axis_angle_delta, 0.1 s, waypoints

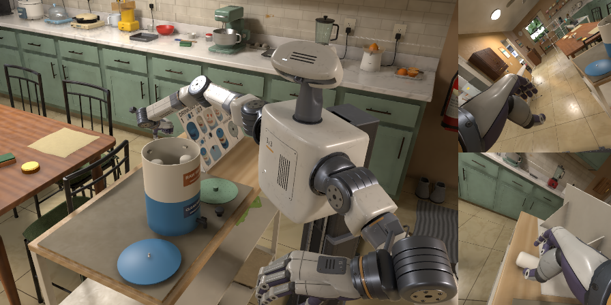R 198 -872 903, -11 -28 -95, -89 -40 22, 38, tips 15 10 124, 15 83 125, 6 44 74, -10 40 66, -21 39 60. L 394 429 1253, 30 -28 -91, -66 63 -41, 50, tips 15 -14 125, 21 -79 125, 4 -79 125, -13 -80 121, -27 -82 110. Base. Camera 688 788 1776, -40 -78 -49, -90 44 3

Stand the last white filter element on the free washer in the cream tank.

right position: -1.9 -1.6 -5.1; rotation: 0.00 0.09 1.00 0.2; gripper: 3.7; thumb: 0.0 0.0 0.0; index: 0.0 0.0 0.0; middle: 0.0 0.0 0.0; ring: 0.0 0.0 0.0; little: 0.0 0.0 0.0
left position: 0.0 0.0 0.0; rotation: -0.36 -0.93 0.04 0.2; gripper: 5.0; thumb: 0.0 0.0 0.0; index: 0.0 0.0 0.0; middle: 0.0 0.0 0.0; ring: 0.0 0.0 0.0; little: 0.0 0.0 0.0
base: 0.0 0.0 0.0
